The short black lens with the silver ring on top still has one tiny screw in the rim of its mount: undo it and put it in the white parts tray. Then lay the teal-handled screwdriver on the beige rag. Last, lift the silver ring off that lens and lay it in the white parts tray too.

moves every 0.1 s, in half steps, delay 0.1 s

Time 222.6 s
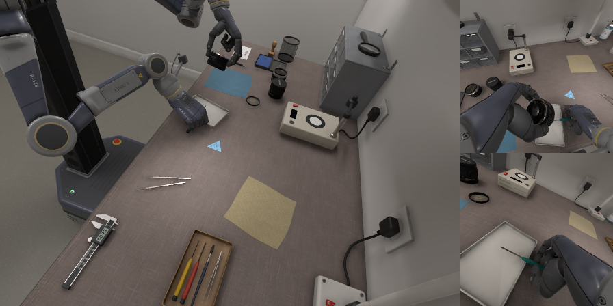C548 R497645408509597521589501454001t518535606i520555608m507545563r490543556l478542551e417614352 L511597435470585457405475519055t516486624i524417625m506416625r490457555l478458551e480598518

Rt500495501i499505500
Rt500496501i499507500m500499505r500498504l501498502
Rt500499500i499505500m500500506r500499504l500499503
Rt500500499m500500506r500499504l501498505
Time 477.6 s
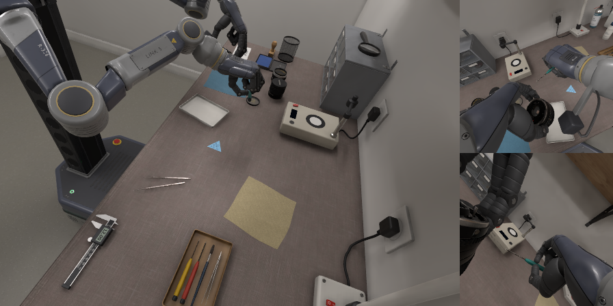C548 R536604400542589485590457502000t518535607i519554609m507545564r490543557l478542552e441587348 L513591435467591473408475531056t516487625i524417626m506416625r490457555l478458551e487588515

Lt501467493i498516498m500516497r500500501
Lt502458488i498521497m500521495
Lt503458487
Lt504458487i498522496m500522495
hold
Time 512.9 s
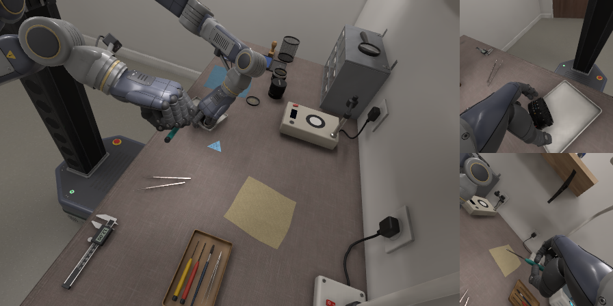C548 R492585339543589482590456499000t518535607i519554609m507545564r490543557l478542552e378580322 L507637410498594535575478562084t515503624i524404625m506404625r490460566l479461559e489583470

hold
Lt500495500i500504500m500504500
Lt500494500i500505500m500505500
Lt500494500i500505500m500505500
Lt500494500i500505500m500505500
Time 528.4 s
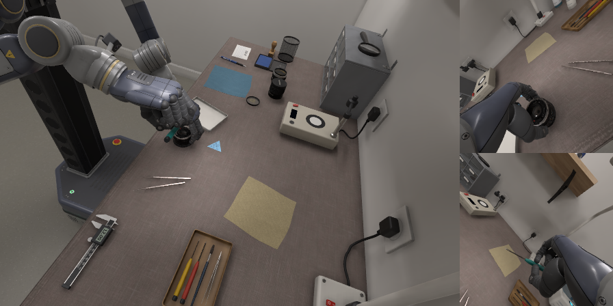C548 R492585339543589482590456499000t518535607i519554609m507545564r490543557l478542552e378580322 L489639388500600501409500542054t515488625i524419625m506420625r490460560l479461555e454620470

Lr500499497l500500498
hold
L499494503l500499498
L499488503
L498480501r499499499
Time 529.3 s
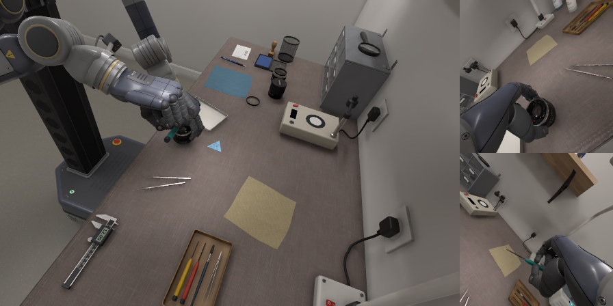C548 R492585339543589482590456499000t518535607i519554609m507545564r490543557l478542552e378580322 L489633387500600500409500542054t515488625i524419625m506420625r490458556l478459551e456618467

Lr500499499
hold
hold
L504474516498498501500
L510450530
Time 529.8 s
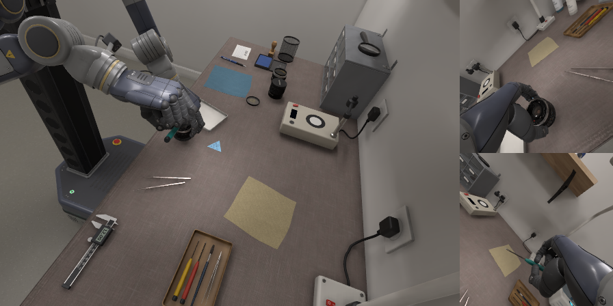C548 R492585339543589482590456499000t518535607i519554609m507545564r490543557l478542552e378580322 L489631388500600501409500542054t515488625i524419625m505420625r490457556l478459551e457618467

L518442545497498503500
L524446555495498509500
L531450561492496512500
L533454562491494514500
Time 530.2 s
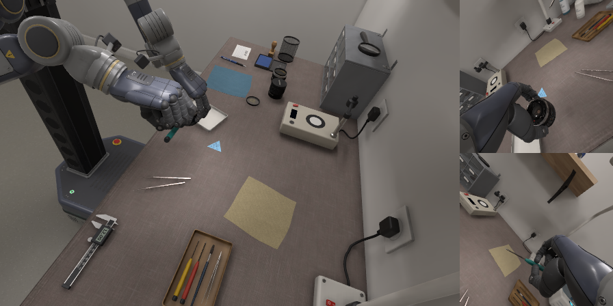C548 R492585339543589482590456499000t518535607i519554609m507545564r490543557l478542552e378580322 L493619398496600497409497541054t515488625i524419625m505420625r490457556l478459551e460617470

L534456564491494514500
L534456564491494514500
L533456566491494514500
R500498506 L533456566491494514500
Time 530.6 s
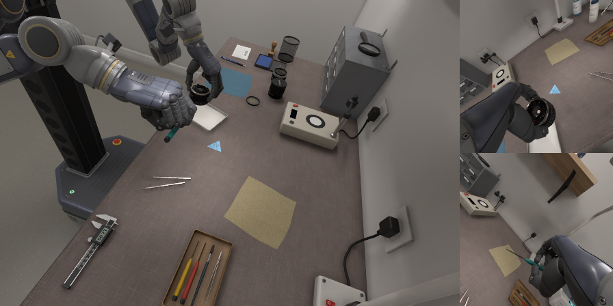C548 R492585339543589482590456499000t518535607i519554609m507545564r490543557l478542552e378580322 L501609411485598489408490537054t515488625i524419625m505420625r490457556l478459551e464616473

R506494526 L534456564491494514500
R510490548 L536458563491494514500e549472541
R514490561 L533460562491494514500e563464572
R515488565 L530464559493494514500e556462576
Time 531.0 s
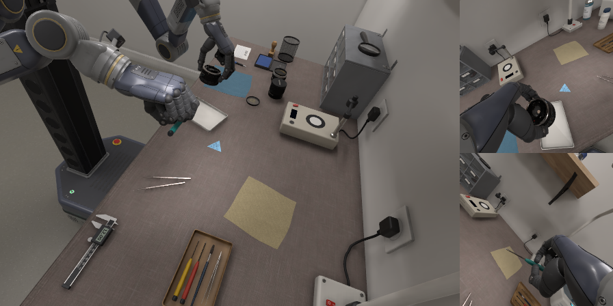C548 R493584345543589482590456499000t518535607i519554609m507545564r490543557l478542552e384580321 L508600425475595481407482534054t515488625i524419625m505420625r490457556l478459551e474610482

R517488564 L523470547494496511500e539468560
R515488565 L516476535495498509500e523476542
R515490563 L510482526496498506500e514486531
R515488563 L507486519497498503500e510488520
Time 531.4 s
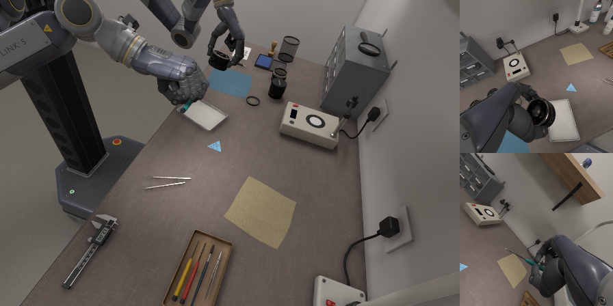C548 R497582360543589482590456499000t518535607i519554609m507545564r490543557l478542552e398577321 L513594434468592476408477532054t515488625i524419625m505420625r490457556l478459551e480604492

R515488565 L504492511e506494510
R515488563 L501496504498500501500
R516488562
R516490562
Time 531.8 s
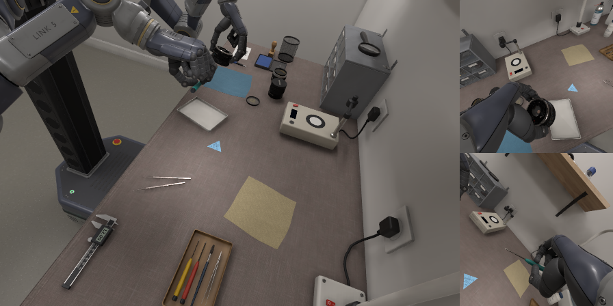C548 R501580373543589482590456499000t518535607i519554609m507545564r490543557l478542552e414573323 L514593435467591474408476532054t515488625i524419625m505420625r490457556l478459551e481604494

R515490563e571478526
R515488563e570474530
R515492563e568480535
R515496563e562484537
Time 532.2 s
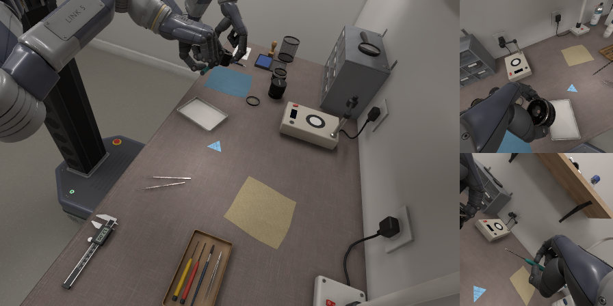C548 R505578387543589482590457499000t518535607i519554609m507545564r490543557l478542552e429569330 L514593435467591474408476532054t515488625i524419625m505420625r490457556l478459551e481604493

R514502561e556490538
R512510556e546496535
R508512546
R506512536
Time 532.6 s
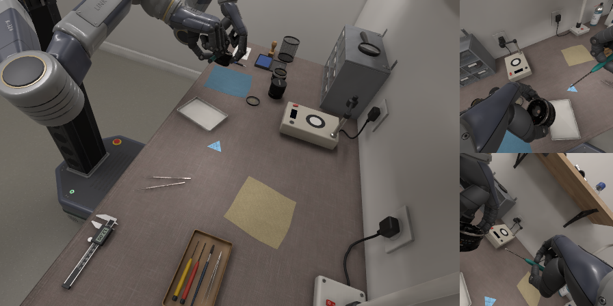C548 R508579400543589482590457499000t518535607i519554609m507545564r490543557l478542552e440567338 L514593435467591474408476532054t515488625i524419625m505420625r490457556l478459551e480604494

R504510526
R501506519
R500502511
hold
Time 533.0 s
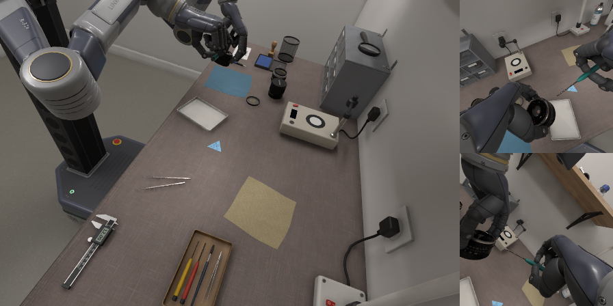C548 R509581405543589482590457499000t518535607i519554609m507545564r490543557l478542552e443568341 L514593435467591474408476532054t515488625i524419625m505420625r490457556l478459551e480604494

hold
hold
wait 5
R495498498 L497498499
hold
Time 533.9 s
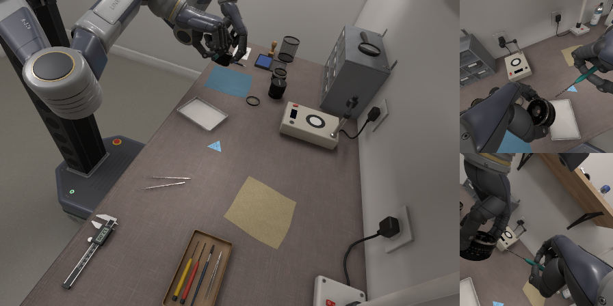C548 R509581405543589482590457499000t518535607i519554609m507545564r490543557l478542552e443568341 L514593435467591474408476532054t515488625i524419625m505420625r490457556l478459551e480604494

hold
R498500501
hold
hold
Le510490524
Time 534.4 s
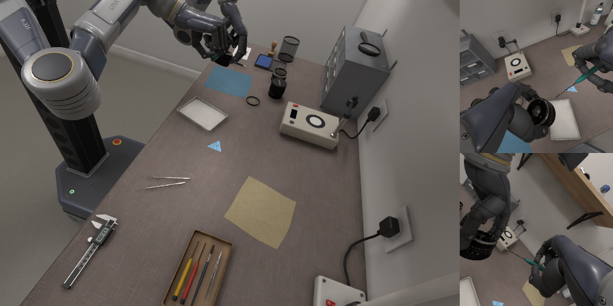C548 R509581405543589482590457499000t518535607i519554609m507545564r490543557l478542552e443568341 L514593435467591474408476532054t515488625i524419625m505420625r490457556l478459551e480604493

Le517476547
Le518470555
Le516464556
Le515460554
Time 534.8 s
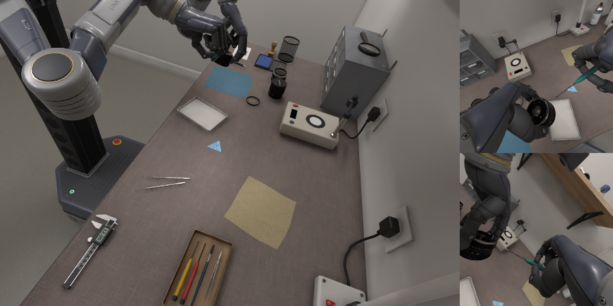C548 R509581405543589482590457499000t518535607i519554609m507545564r490543557l478542552e443568341 L514593435467591475408476532054t515488625i524419625m505420625r490457556l478459551e484598505

Le513456555
Le513450553
Le509460538
hold
